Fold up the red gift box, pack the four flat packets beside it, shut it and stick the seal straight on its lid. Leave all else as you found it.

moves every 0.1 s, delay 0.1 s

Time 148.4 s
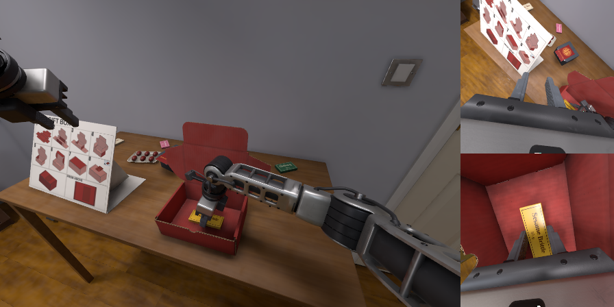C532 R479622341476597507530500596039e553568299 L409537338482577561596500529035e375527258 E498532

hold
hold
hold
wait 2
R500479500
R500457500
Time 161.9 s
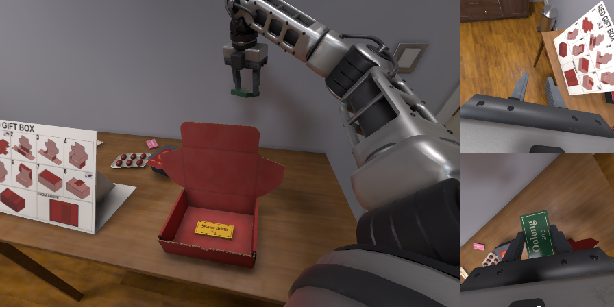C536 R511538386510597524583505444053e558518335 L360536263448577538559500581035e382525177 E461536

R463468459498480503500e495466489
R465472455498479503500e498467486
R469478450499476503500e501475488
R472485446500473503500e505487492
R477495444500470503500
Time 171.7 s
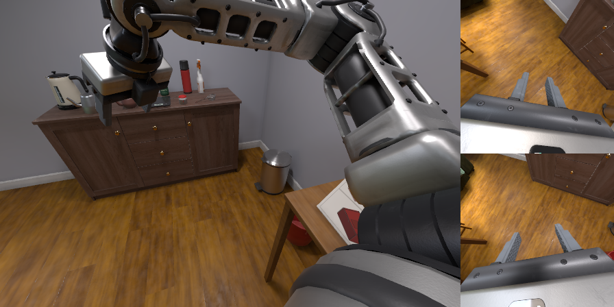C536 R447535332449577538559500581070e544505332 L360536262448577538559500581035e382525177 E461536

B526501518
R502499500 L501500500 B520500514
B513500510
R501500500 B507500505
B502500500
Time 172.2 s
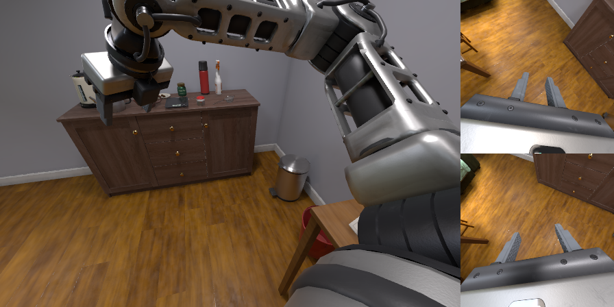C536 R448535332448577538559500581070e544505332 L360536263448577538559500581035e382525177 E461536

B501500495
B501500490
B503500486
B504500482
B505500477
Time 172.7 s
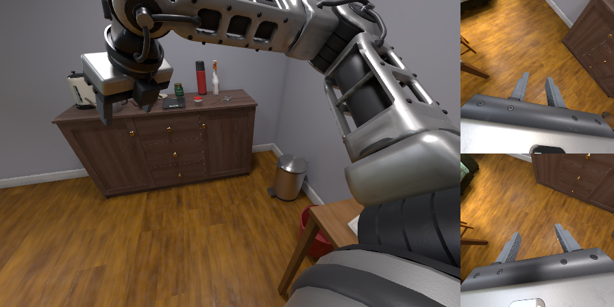C536 R447535332448577538559500581070e544505333 L360536263448577538559500581035e381525177 E461536

L500500501 B506500472
R501500501 B506500468
L500500501 B507500464
B508499459
B509499455
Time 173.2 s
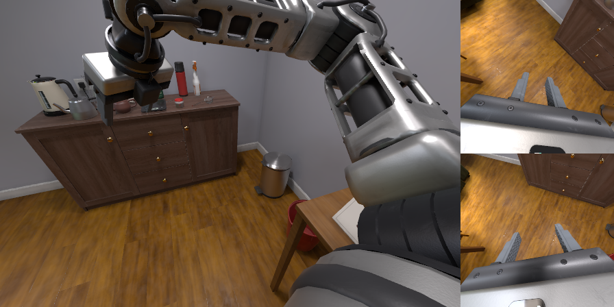C536 R448535333448577538559500581070e544505333 L360536263448577538559500581035e381525178 E461536

L500500501 B509500451
B510500448
L500500500 B511499444
B512499440
R501500501 B512499437
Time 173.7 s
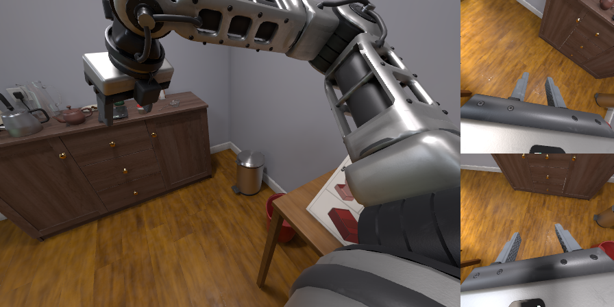C536 R448535333448577538559500581070e544505333 L360536263448577538559499581035e382525178 E461536

B513499434
B513499431
B514500428
B514499425
L500500500 B515499423
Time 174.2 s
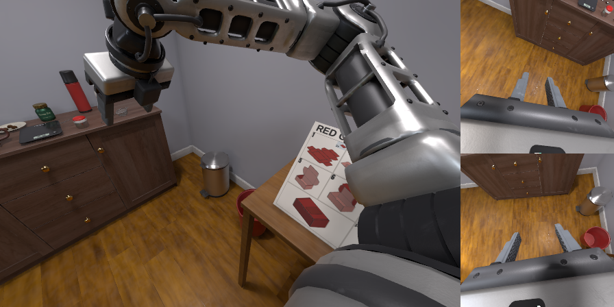C536 R448535333448577538559500581070e544505333 L360536263448577538559500581035e381525178 E461536

B515499421
B516499419
L500500500 B516499418
B516499416
R501500500 B516499415
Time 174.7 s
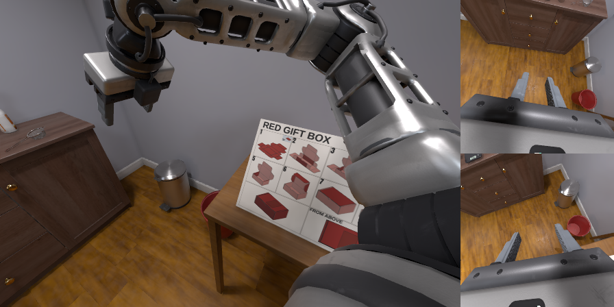C536 R448535333448577538559500581070e544505333 L360536263448577538559500581035e381525178 E461536

R501500500500501500500 B517498414
B517498413
B517499413
B517499413
B517499413
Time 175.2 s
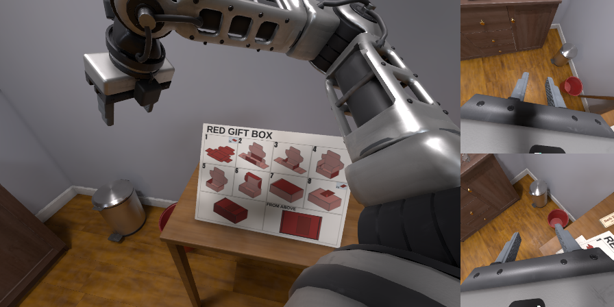C536 R448535333449577538560500580070e544505333 L360536263448577538559500581035e381525178 E461536

B517499413
B516499413
B516498414
L501499500 B516498416
B516499417
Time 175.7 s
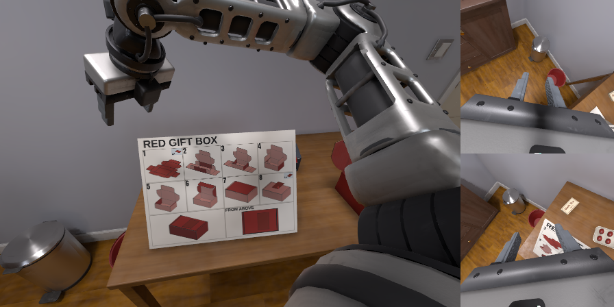C536 R448535333449577538560500580070e544505333 L360536263448577538559500581035e381525178 E461536

B516499418
B516499420
R500500500 L500500500 B515499422
B515499425
B514499427
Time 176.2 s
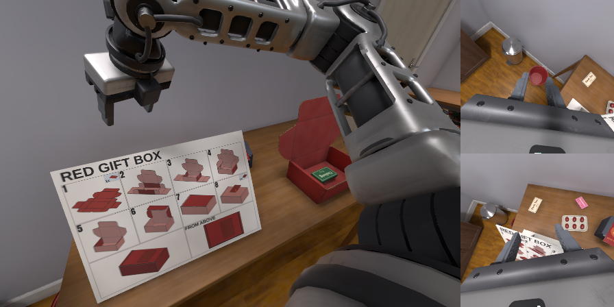C536 R448535333449577538560500580070e544505333 L360536263448577538559500581035e381525178 E461536

B513499430
B513499432
B513499436
B512500439
L500500499 B511500442
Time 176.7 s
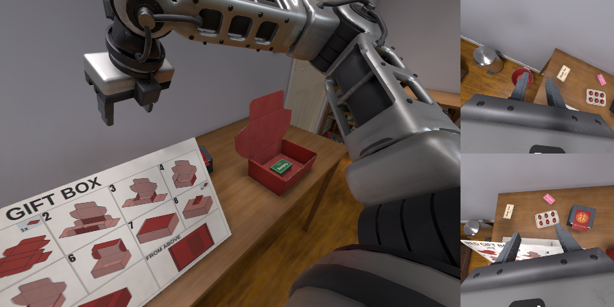C536 R448535333449577538560500580070e544505333 L360536263448577538559500581035e381525178 E461536

B510500446
B510499450
R499500500 B509499454
B508500457
B507500462
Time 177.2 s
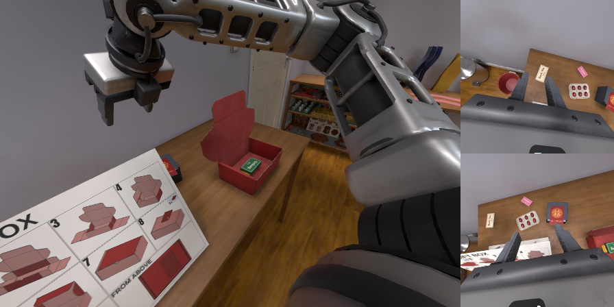C536 R448535333449577538560500580070e544505333 L360536263448577538559500581035e381525178 E461536

B507500466
R500500499500499500500 B506500470
B505500475
L500500499 B504500480
R500500500 B503500484
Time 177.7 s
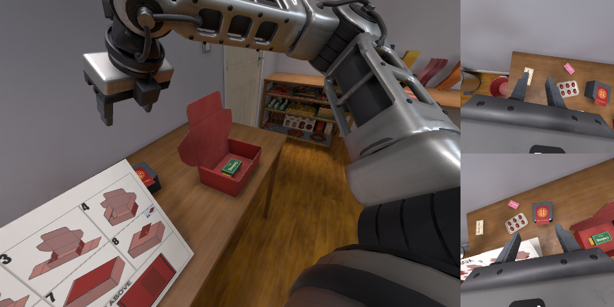C536 R448535332448577538559500581070e544505333 L360536263448577538559500581035e381525178 E461536

R499500500 L499500499 B502500488
L500500499 B501500493
L500500499
hold
hold
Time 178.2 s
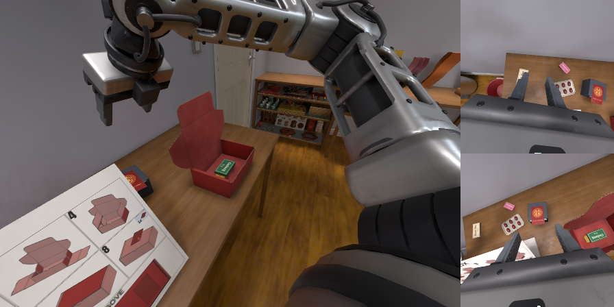C536 R447535332448577538559500581070e544505333 L360536263448577538559500581035e381525177 E461536

hold
hold
E510500
E533500
E564500
E597500
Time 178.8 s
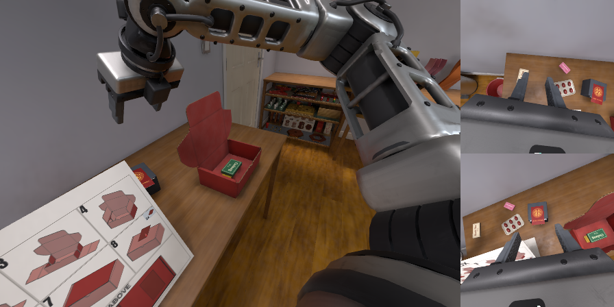C536 R455535336451577541565500576070e551505329 L363536273451577542564500576035e378525186 E465536

E624500
E642500
E649500
E645500
E629500
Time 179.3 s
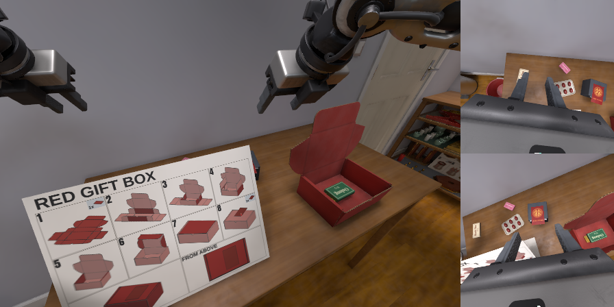C536 R534535338489577563598500518070e604505272 L423536348489577563598500518035e379525272 E505536

E604500
E570500
hold
hold
hold
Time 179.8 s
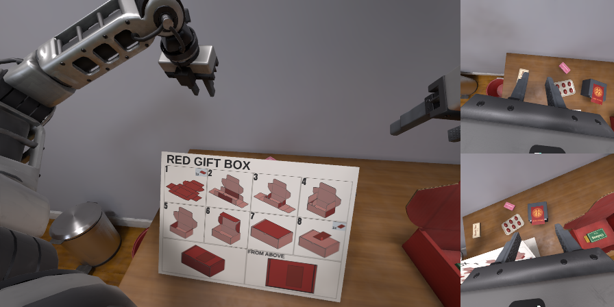C536 R579535311518577562596500472070e612505221 L484536369518577561596500473035e411525320 E531536

hold
hold
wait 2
L494521510494500502540
L489542520487500504540
L487552523486500504531
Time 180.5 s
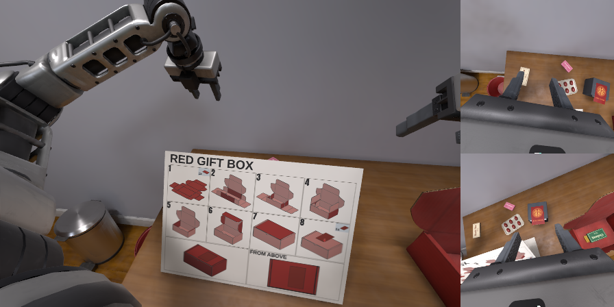C536 R580535311518577561596500472070e612505220 L483542372517581556596500472068e411526321 E531536

L489552519489500503500
L490552516491500503500
L491553515491500502500
L493554513492500502500
L493554512493500502500
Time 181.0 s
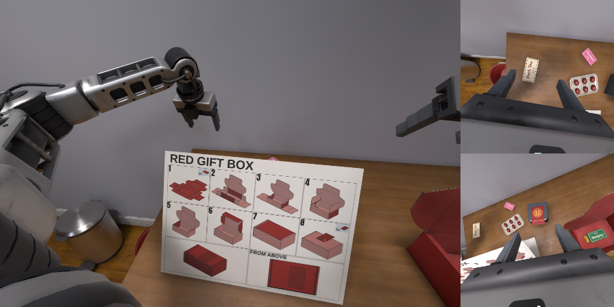C536 R580535311518577561596500472070e612505220 L478570382512592538596499472083e412533322 E531536

L494554510493500503500e508510505
L494555508492500503500e509510505
L496555507493500502500e513513507
L496552506494500502500
L497532503496500501500
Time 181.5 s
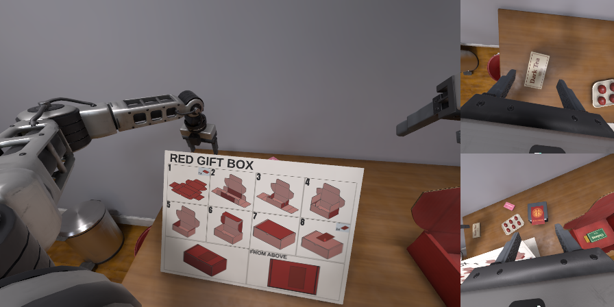C536 R580535311518577561596500472070e612505220 L475600387507596525596500472083e417540325 E531536

hold
hold
hold
hold
L500500500
R508499494500503500500 L502510499
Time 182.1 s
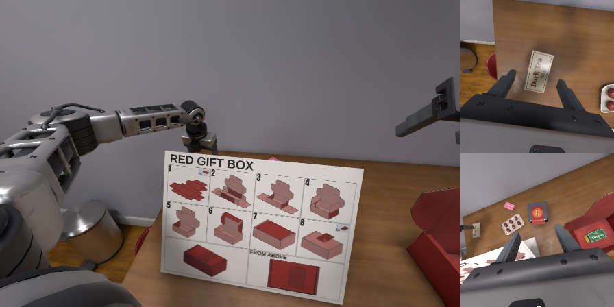C536 R580535311518577561596500472070e612505220 L474605387507597523596500472083e419542325 E531536

R522499483500507500500 L506528499500499500500
R533499475500510500500 L507537499
R536499472500512500500 L505535501
R536498472500512500500 L501524503
R535497472500512500500 L500512502
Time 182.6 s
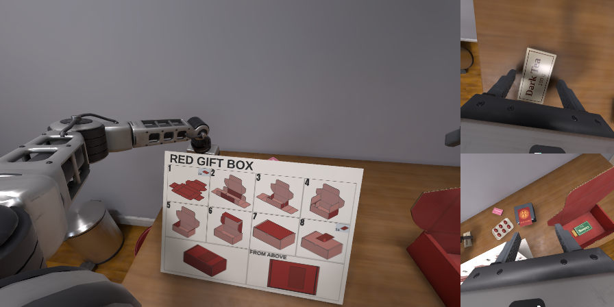C536 R593535300527577558590500457070e616507210 L477620387506597523596500473083e422547326 E531536

R535498472500512500500e503506472 L500502500500500500461
R535498472499511500500
R536498472499511500500 L500493500
R536498472500512500500 L501482500
R535498472500512499500 L500465499
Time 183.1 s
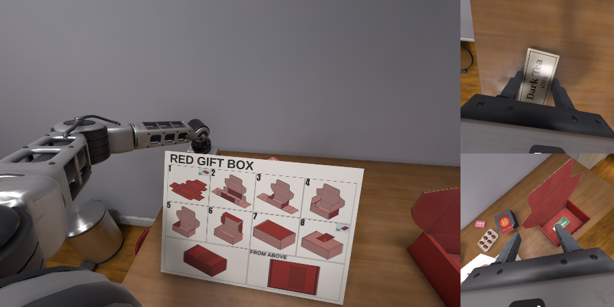C536 R613533284539577550579500439070e618512194 L477620388506597523596500473057e423548326 E531536

R535498472500512499500 L499450495
R535498472500512500500 L498442492
R535498472499512500500 L498441490
R535499472499512500500 L498441490499500501500e493479498
R535499472500511500500 L497440490e494480498
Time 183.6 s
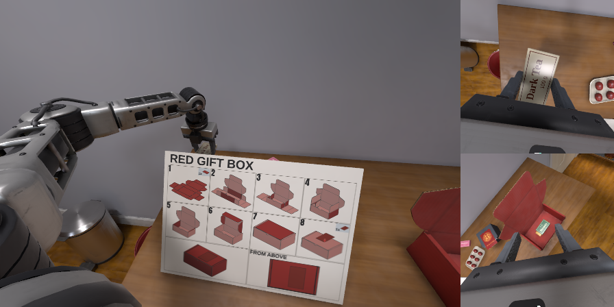C536 R631532269549577540563500423070e618519183 L476592384506597523596500473057e418540325 E531536

R535499471500511500500 L497440488e497480498
R534498472500512499500 L497441487
R526498478500510499500 L496442486
R513499490 L496442486
R503500498 L495442484500500500500
